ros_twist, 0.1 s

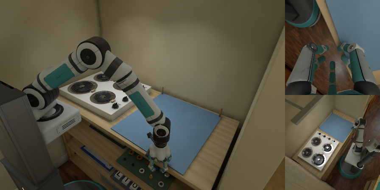R 252 -523 17, 0 0 -100, 10 -100 -1, 46, tips 0 -30 147, 30 -7 146, 22 25 147, -17 24 147, -29 -9 146. Base. Camera -275 -738 761, 74 44 -51, 52 -85 2

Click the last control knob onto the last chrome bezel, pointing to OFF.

twist: {linear: {x: 0.000, y: 0.000, z: 0.000}, angular: {x: 0.00, y: 0.00, z: 0.00}}
gripper: {position: 0.048}
thumb: {thumb_x: 0.000, thumb_y: 0.000, thumb_z: 0.000}
index: {index_x: 0.000, index_y: 0.000, index_z: 0.000}
middle: {middle_x: -0.010, middle_y: -0.004, middle_z: -0.003}
ring: {ring_x: 0.000, ring_y: 0.000, ring_z: 0.000}
little: {little_x: 0.000, little_y: 0.000, little_z: 0.000}
cmd_vel: {linear: {x: 0.000, y: 0.000}, angular: {z: 0.00}}
